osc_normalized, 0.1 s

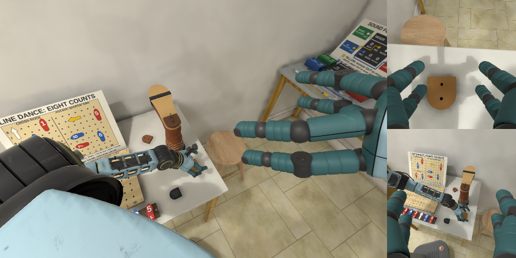R 295 31 1404, 18 84 -51, 97 -23 -4, 112, tips 19 -66 131, 19 66 131, -19 66 131, -19 -66 131. L 431 229 836, 56 -31 -77, -47 -88 1, 69, tips 19 43 131, 19 -43 131, -19 -43 131, -19 43 131. Base. Camera 115 41 1564, 51 33 -80, 55 -84 0

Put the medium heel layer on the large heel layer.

[0.000, 0.000, 0.000, 0.000, 0.000, 0.000, -1.00, 0.000, 0.000, 0.000, 0.000, 0.000, 0.000, 0.000, 0.000, 0.000, 0.000, 0.000, 0.000, 0.018, 0.040, -0.017, 0.006, -0.010, 0.014, -0.22, 0.000, 0.000, 0.000, 0.000, 0.006, 0.000, 0.000, 0.011, 0.002, 0.000, -0.010, 0.000, 0.000, 0.000, 0.000]
